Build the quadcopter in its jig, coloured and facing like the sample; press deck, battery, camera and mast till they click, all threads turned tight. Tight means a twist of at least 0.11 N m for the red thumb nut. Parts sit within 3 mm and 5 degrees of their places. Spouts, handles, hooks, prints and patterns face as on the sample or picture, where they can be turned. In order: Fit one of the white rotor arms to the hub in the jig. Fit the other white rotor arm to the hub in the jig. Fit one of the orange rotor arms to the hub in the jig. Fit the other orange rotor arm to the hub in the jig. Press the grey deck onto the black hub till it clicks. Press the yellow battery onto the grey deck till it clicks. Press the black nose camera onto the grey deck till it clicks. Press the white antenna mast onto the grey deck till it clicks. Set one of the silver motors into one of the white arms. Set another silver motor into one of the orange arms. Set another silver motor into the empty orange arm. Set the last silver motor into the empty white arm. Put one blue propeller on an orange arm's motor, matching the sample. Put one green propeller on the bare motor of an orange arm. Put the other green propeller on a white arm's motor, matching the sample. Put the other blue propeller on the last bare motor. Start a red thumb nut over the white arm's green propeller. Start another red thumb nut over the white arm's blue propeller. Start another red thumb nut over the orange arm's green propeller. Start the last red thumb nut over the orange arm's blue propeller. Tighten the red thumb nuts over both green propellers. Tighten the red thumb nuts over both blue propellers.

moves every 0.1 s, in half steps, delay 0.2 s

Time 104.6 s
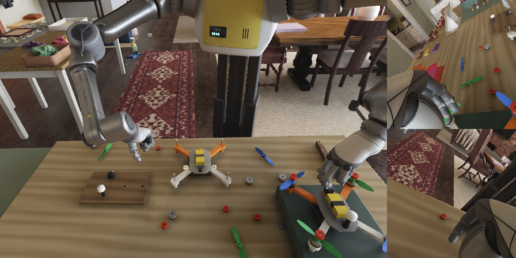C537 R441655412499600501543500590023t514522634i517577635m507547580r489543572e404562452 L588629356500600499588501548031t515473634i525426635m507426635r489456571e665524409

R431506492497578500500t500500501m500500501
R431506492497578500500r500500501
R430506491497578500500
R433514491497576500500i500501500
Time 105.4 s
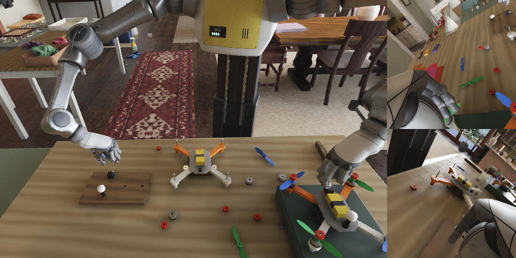C537 R412662408501600501600499502019t514526635i516575635m507547581r489543571e394569475 L588629357500600499588500548031t515473634i525426635m507426635r489456571e665524409

R503510500498502501500
hold
hold
hold
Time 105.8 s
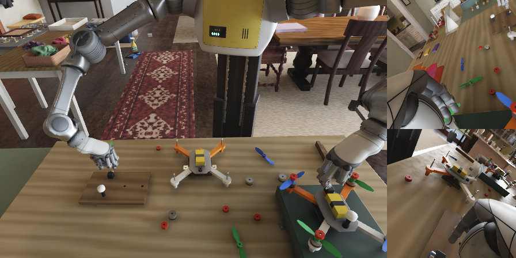C537 R411666407500600500600500497019t514526635i516575635m507547581r489543571e395572476 L588629356500600499588500548031t515473634i525426635m507426635r489456571e665524409

R500500503
R500510500
R502530499500504500500
R502542499
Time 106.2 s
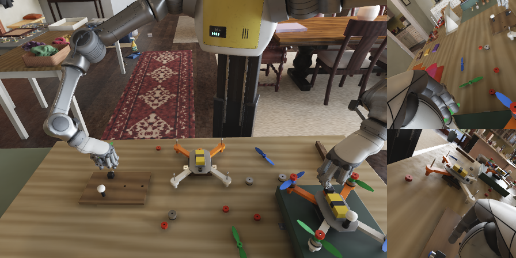C537 R411666407500600500600500497019t514526635i516575635m507547581r489543571e395572476 L588629356500600499588500548031t515473634i525426635m507426635r489456571e665524409

R500544500
R501532502
R501514502
hold
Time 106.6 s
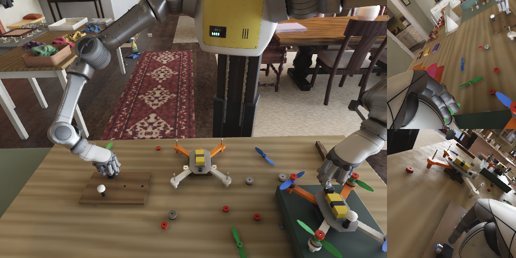C537 R411675407501600500600499495019t514526635i516575635m507547581r489543571e400579473 L588629356500600499588500548031t515473634i525426635m507426635r489456571e665524409

hold
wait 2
R501496502
R504496502
hold
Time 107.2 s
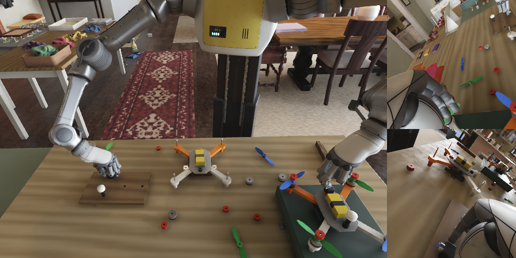C537 R411676406500600500600500495019t514526635i516575635m507547581r489543571e400579473 L588629356500600499588500548031t515473634i525426635m507426635r489456571e665524409

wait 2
Rt501506499i500497500
Rt501507499i500496500
Rt501506500i500496500
Rt501503500i500496500
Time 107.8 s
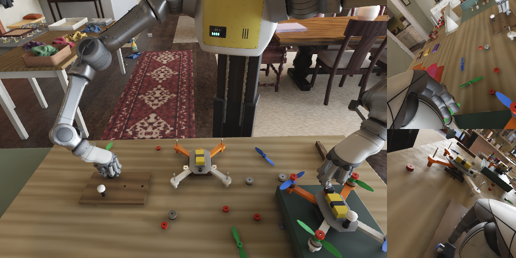C537 R411676406500600500600500495018t515527635i516575635m507547581r489543571e400579473 L588629356500600499588500548031t515473634i525426635m507426635r489456571e665524409

Rt500503500i500496500
Rt500499500i500495500
Rt500499500i500495500
Rt500501500i500499500
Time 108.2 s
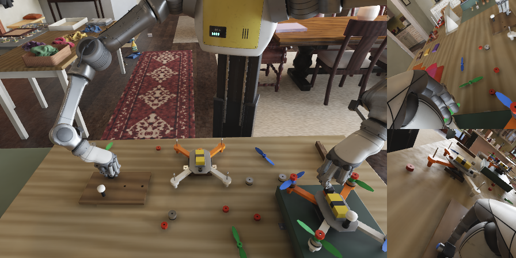C537 R411676406500600500600500495010t516533634i516569635m507547581r489543571e400579473 L588629356500600499588500548031t515473634i525426635m507426635r489456571e665524409

Rt502518495i502486495m500500498r500500498
Rt504533487i505473488m500500496r500500497
Rt505541480i507463480r500500497
Rt505539481m500500497r500500497
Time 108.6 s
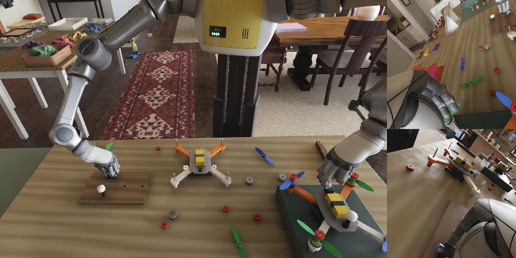C537 R411676406500600500600500495007t516534634i517567635m507547580r489543570e400579473 L588629356500600499588500548031t515473634i525426635m507426635r489456571e665524409

R500486503t505539481i506462480m500500497r500500497
R500462503t505539481m500500497r500500497
R515442507t505538481m500500497r500500497
R543434516t505539481m500500497r500501497
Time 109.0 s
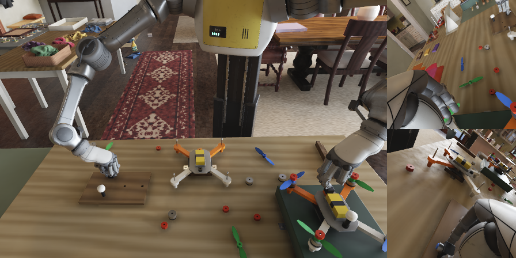C537 R411674406500600500600500496005t516536634i517567635m507548575r490543566e398577474 L588629356500600499588500548031t515473634i525426635m507426635r489456571e665524409

R573442527t505539481m500500497r500501497e471452528
R593462532t505539481m500500497e481466521
R607476535t505539481m500500497r500501498
R611482537t505539481m500500497
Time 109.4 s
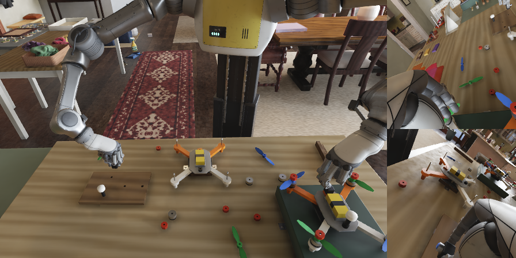C537 R422661410499600500600501495006t516536634i517567635m507548571r489544562e391566480 L588629357500600500588500548031t515473634i525426635m507426635r489456571e665523409

R611484537t505539481m500501498r499501499
R609484536t505539481r499502499
R609484536t505539481
R610484538t505539481
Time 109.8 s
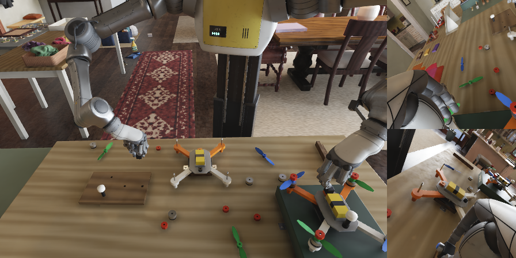C537 R446658417499600500600501495006t516536634i517567635m507548568r489545561e390564481 L588629356500600500588500548031t515473634i525426635m507426635r489456571e665524409

R610484538t505539481
R610482535t505539481
R609482536t505539481
R609484536t505539481
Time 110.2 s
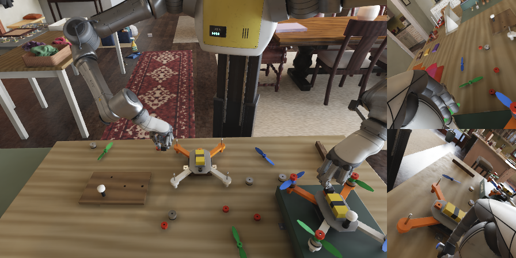C537 R467655424500600500600500495006t516536634i517567635m507549568r488547560e392563476 L588629356500600499588500548031t515473634i525426635m507426635r489456571e665524409

R603496535t505539481
R596516533t505539481
R570536527t505539481
R533548516t505539481
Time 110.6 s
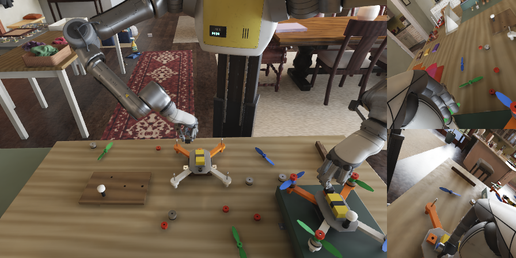C537 R493653432500600500600500496006t516536634i517567635m507549568r488547560e400564459 L588629356500600499588500548031t515473634i525426635m507426635r489456571e665524409

R507538507t505539481e515528497
R498518504t505539481
Rt505539481
Rt505539481
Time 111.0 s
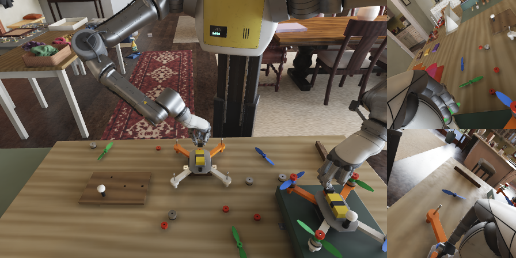C537 R500661434500600500600500496006t516536634i517567635m507549568r488547560e404569456 L588629356500600499588500548031t515473634i525426635m507426635r489456571e665523409

Rt505538481
R501502502497498500500t505538481
R498510501496496501500t505539481
R498514501496496501500t505538481
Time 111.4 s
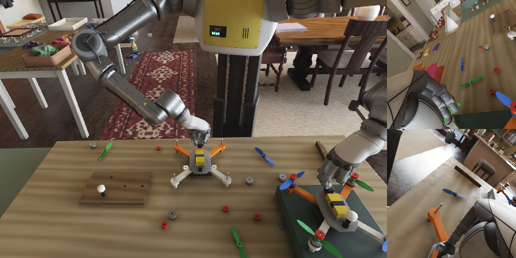C537 R500662434500600500600500496006t516536634i517567635m507549568r488547560e405569456 L588629356500600499588500548031t515473634i525426635m507426635r489456571e665524409

R498512501t505538481
R500508503t505538481
Rt505538481
Rt505538482
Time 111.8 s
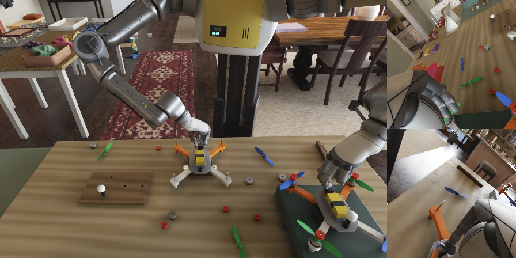C537 R500664434500600498600500498006t516536634i517567635m507549568r488547560e405571457 L588629356500600499588500548031t515473634i525426635m507426635r489456571e665523409

Rt505538482
Rt505538481
R498500504t505538481
R498492504t505538481
